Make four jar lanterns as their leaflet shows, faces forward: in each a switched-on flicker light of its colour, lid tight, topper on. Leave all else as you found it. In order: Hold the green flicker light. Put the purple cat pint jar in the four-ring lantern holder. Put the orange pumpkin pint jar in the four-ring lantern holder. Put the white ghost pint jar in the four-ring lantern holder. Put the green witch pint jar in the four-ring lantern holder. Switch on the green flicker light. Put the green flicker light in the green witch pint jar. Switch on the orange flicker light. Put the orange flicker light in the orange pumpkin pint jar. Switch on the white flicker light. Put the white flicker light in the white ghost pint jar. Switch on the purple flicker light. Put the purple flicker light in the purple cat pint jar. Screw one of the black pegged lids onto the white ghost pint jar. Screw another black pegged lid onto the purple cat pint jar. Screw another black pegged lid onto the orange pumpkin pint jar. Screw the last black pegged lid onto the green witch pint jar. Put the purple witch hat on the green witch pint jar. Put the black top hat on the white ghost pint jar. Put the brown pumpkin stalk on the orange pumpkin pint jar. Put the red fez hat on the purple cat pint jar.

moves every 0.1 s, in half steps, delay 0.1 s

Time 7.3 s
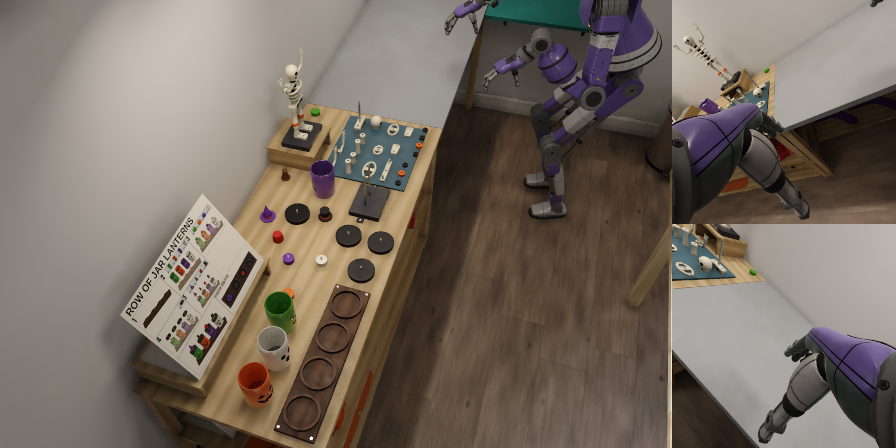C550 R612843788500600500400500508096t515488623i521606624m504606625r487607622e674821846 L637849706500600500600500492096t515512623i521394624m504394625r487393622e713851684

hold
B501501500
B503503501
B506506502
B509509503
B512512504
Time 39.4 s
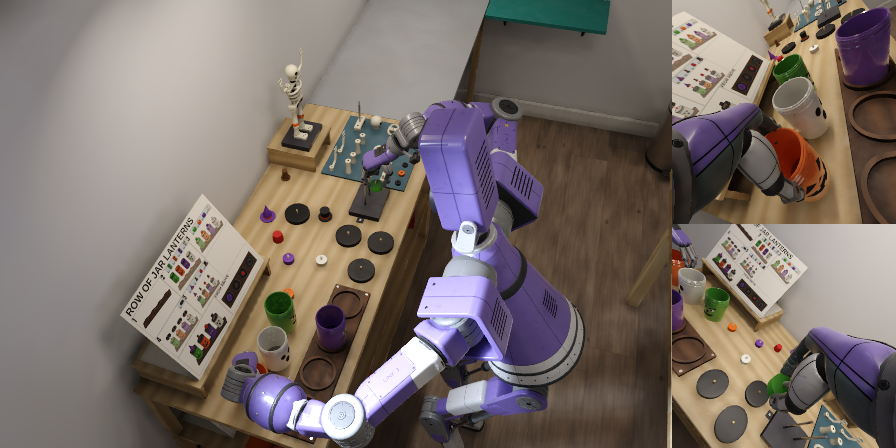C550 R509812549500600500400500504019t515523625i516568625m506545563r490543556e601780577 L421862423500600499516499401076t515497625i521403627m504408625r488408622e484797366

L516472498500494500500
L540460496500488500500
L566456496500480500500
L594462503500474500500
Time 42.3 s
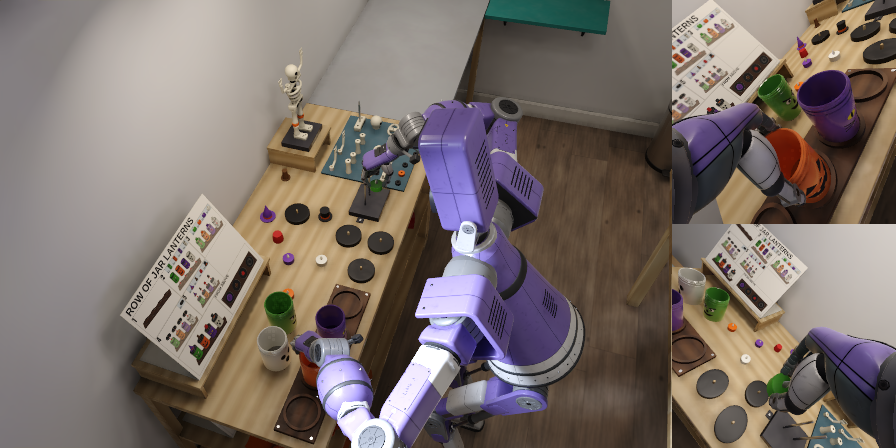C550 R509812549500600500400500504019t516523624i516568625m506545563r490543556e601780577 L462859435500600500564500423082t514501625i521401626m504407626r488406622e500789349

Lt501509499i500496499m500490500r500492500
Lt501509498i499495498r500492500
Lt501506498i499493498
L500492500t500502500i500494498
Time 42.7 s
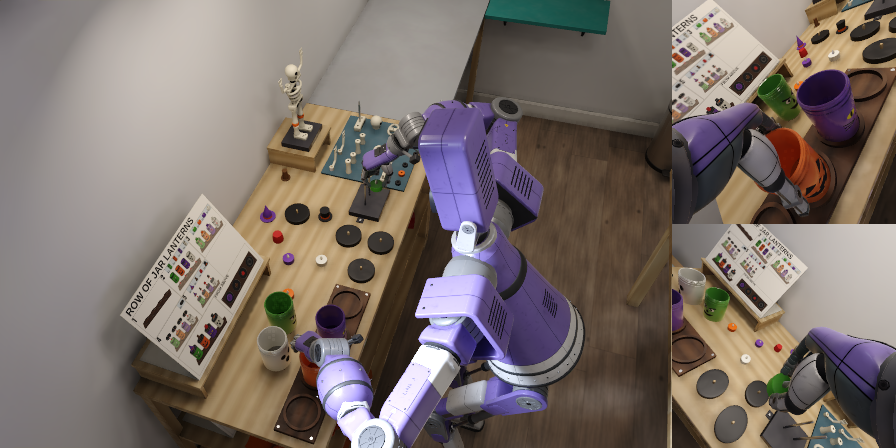C550 R509812549500600500400500504019t516523624i516568625m506545563r490543556e601780577 L462859435501600500564499423096t515511623i521397625m504396626r488396622e500789349

L500478500t500499501
L497456501i501500500
L492440503i500502501
L478436513499506502500
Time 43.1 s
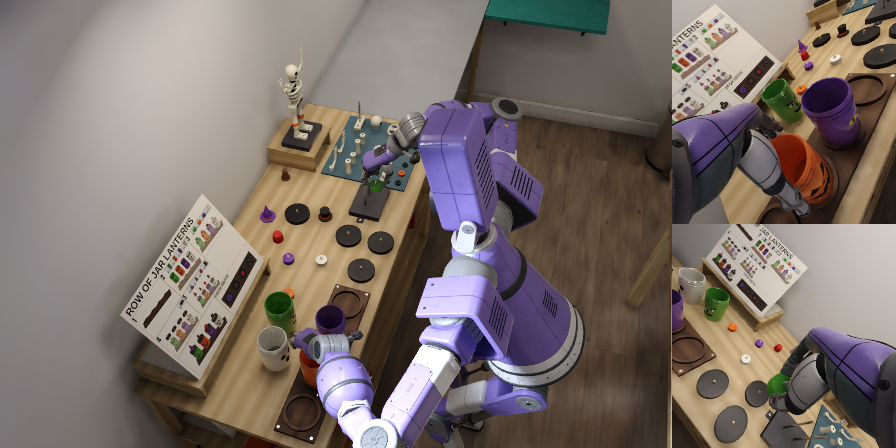C550 R509812549500600500400500504019t516523624i516568625m506545563r490543556e601780577 L462853435500600500564499423096t515510623i521393624m504396626r488396622e501787348

L459446522500512500500
L430472537500520500500i500502501
L407496545500524500500
Rt500513497i501487496 L399518548500526500500e435524567
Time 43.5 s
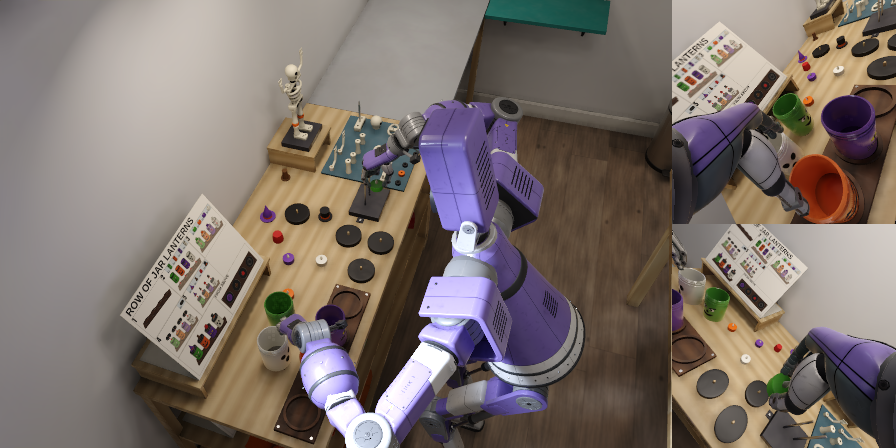C550 R509812549500600500400500504019t516523624i516568625m506545563r490543556e601780577 L451845441500600499556499417096t515510623i521396625m504396626r488396622e496787351

L406526542500524500500
L427522532501518503500
L451516521501512503500
L475510509
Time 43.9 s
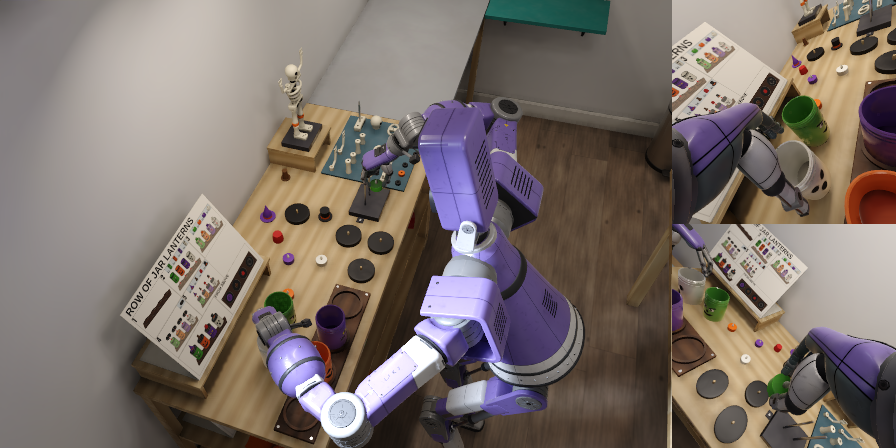C550 R509812549500600500400500504019t515523624i515568625m506545563r490543556e601780577 L434849449500600500543500410096t515510623i521396625m504396626r488396622e484792365

hold
hold
hold
L502506501
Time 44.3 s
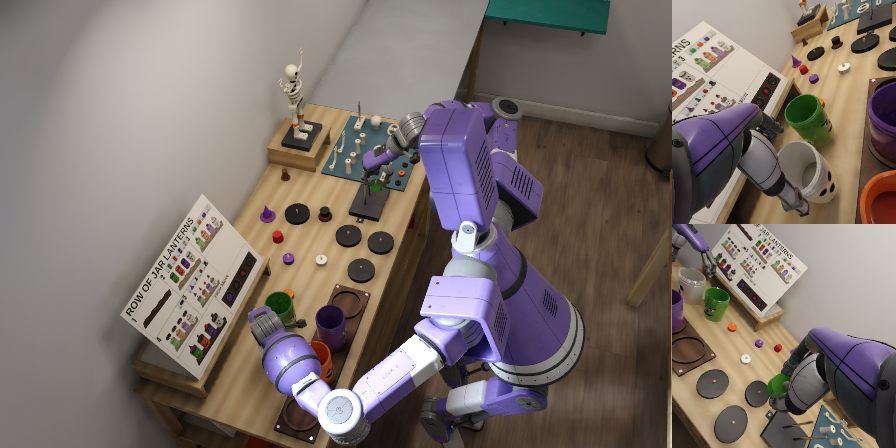C550 R509812549500600500400500504019t515523624i515568625m506545563r490543556e601780577 L431850449500600500541500409096t515510623i521396625m504396626r488396622e483793367

L500514500
L499528502
L499540502t500494501i500504501m500502500r500502500
L502548501t500491501i500506501m500504500r500505500
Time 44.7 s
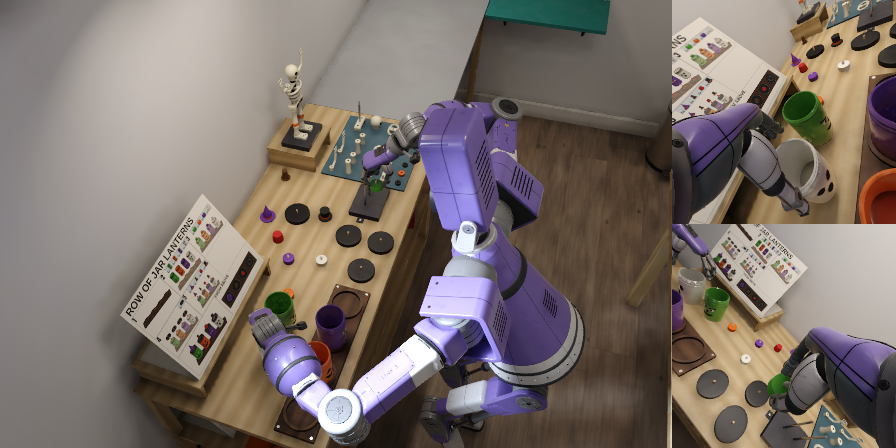C550 R509812549500600500400500504019t515523624i515568625m506545563r490543556e601780577 L432854450500600500541500409096t515510623i521396625m504396626r488396622e483794368

L500546500i500505500
L500534500t500495500i500503500m500504500r500505500
L500518500t500495500i500503500m500504500r500505500
L500508500t500495500i500504500m500504500r500505500
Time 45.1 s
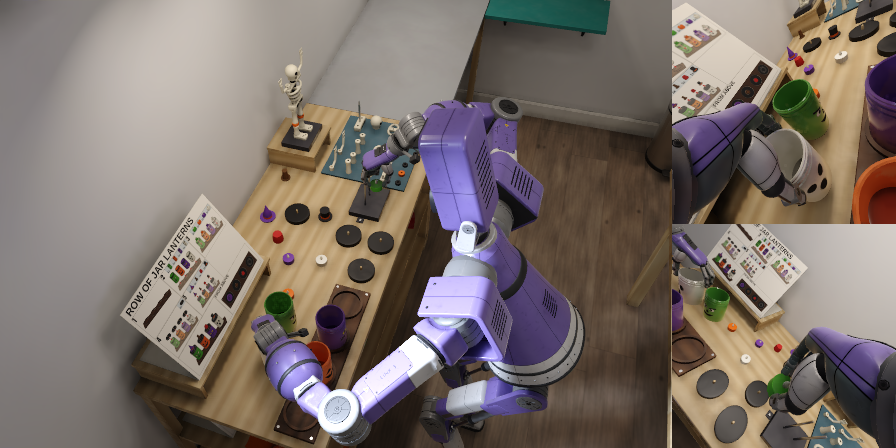C550 R509812549500600500400500504019t515523624i515568625m506545563r490543556e601780577 L432862450500600500541500409083t515500624i521403626m504401626r488402622e483798369

Lt500495500m500504500r500505500
Lt500499500i500503500m500504500r500505500
Li500498500m500505500r500505500
Rt499514497 Lm500505500r500505500
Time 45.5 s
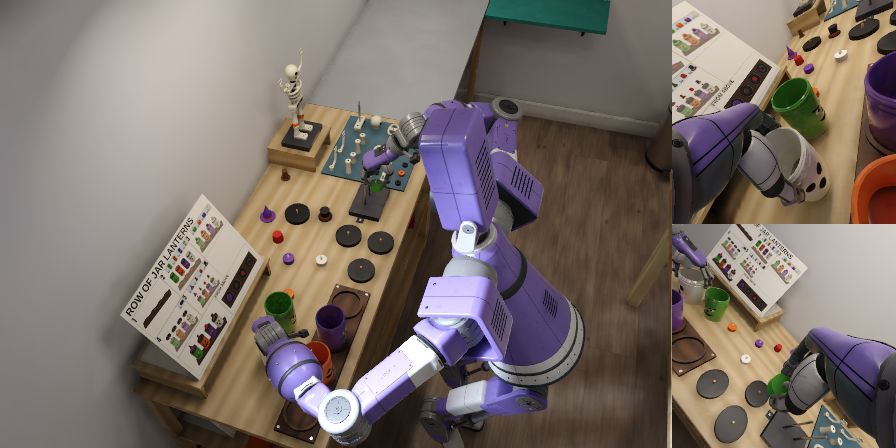C550 R509812549500600500400500504019t515523624i515568625m506545563r490543556e601780577 L432862450500600500541500409077t515498624i521406626m504406626r488408622e483798369

Lt500493501i500503501m500501500r500501500
Lt500480500i500511501m500503500
L500496500t501468497i500517500m500507499
L500488500t502465496i499518500m500510499
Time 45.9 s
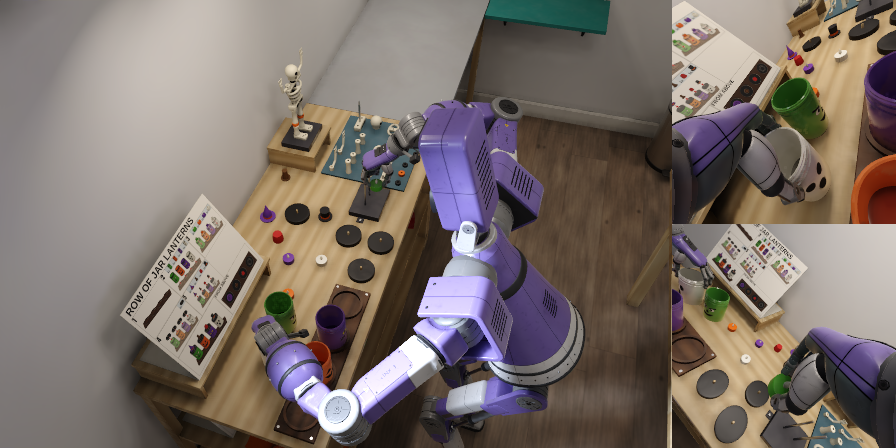C550 R509812549500600500400500504019t514523624i515568625m506545563r490543556e601780577 L432862450500600500541500409075t515497625i521407626m504407626r488411622e483798369

L500466500i499519500m501511499r500501500
L498440499502496501500i499520500m501512499e500472489
L500408500500494500500e499460487
Rt502513498 L501388503500492500500e498456488
